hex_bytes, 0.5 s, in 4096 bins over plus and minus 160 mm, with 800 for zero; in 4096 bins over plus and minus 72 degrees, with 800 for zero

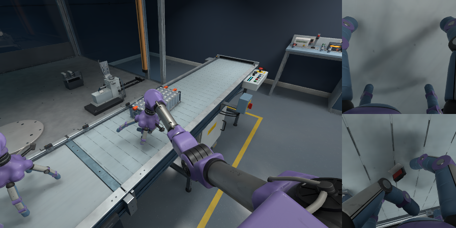R -168 663 699, -31 95 -2, -95 -31 -6, 86, tips 0 34 121, 43 0 179, 0 140 160, -43 0 179. L -607 654 372, 0 100 0, 84 0 55, 195, tips 0 110 179, 110 0 179, 0 -110 179, -110 0 179. Camera 696, 0 58 81, 100 0 0

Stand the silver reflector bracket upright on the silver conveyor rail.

7FD7FF83F8008008008ED8008008008008008008008008008008008008007FF800800800800000800800800800800800800800800800800800
